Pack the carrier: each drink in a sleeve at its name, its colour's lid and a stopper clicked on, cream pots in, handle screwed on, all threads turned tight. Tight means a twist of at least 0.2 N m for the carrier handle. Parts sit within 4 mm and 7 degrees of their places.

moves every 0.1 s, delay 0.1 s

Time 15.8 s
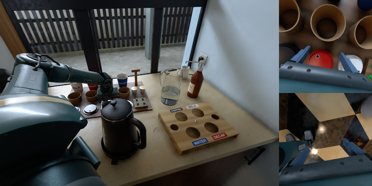C536 R574736179500600500572500431110e578606167 L454637405495596529599501516096e420544337 E544537

L509514479
L508514480
L507513480
L506514483
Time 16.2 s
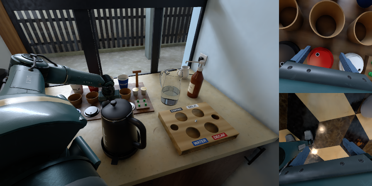C536 R574736179500600500572500431110e578606167 L457637399495596529599501516096e418544336 E544537

L505513485
L504510487
L503505489
L502496492
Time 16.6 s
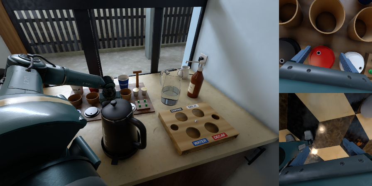C536 R574736179500600500572500431110e578606166 L458636396495596528599501516095e417543335 E544537

L502486495
L503476499
L502472499
L501475500
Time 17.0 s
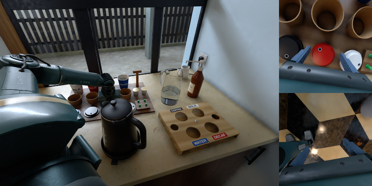C537 R574736179500600500572500431110e578606166 L458630394496596526599500516096e413543332 E544537

L500481500
L500489500
L500496500
hold
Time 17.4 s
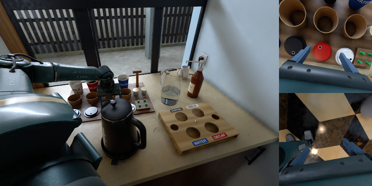C537 R574736179500600500572500431110e578606166 L458623394496597526599500516096e411542330 E544537

hold
hold
L498501505
L494502512
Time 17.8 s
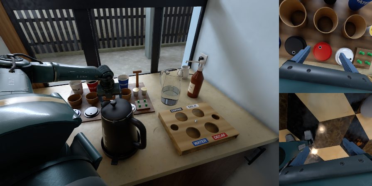C537 R574736179500600500572500431110e578606166 L458623394496597526599500516096e412542330 E544537

L491504520
L489506525
L488510526
L488514524
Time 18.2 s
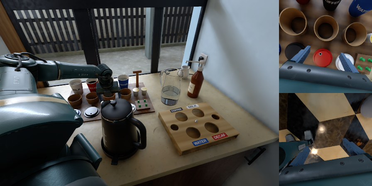C537 R574736179500600500572500431110e578606166 L454626405496597526599500516096e416542334 E544537

L492519516
L496522508
L499522503
L499520501
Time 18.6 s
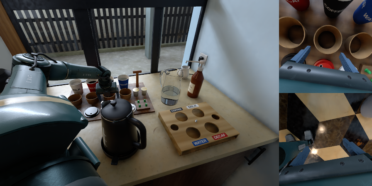C537 R574736179500600500572500431110e578606166 L452634409496597525599500516096e422544338 E544537

L499515500e508500505
L500511499e507501505
L500512499499500500500
L500514499
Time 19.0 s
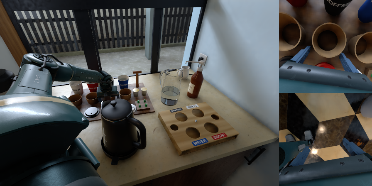C536 R574736180500600500572500431110e578606167 L451637410495596526599501516096e424545340 E544537

hold
hold
hold
L501515498
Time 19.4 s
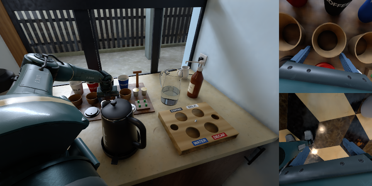C536 R574736180500600500572500431110e578606167 L451637410495596526599501516096e424545340 E544537

L502517495
L503518492
L505518488
L507519484
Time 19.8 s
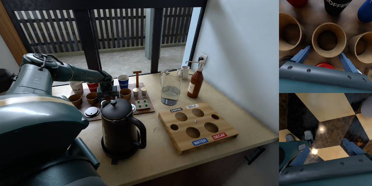C536 R574736180500600500572500431110e578606167 L452636410495596528599501516096e423544339 E544537

L508519481
L508520479
L507520479
L506520480
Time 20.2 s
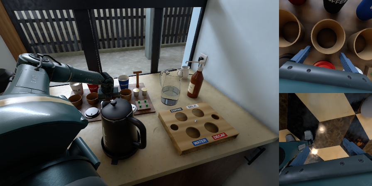C536 R574736180500600500572500431110e578606167 L454636407495595529599501516096e421544338 E544537

L506520479
L506520478
L506520478
L504520480
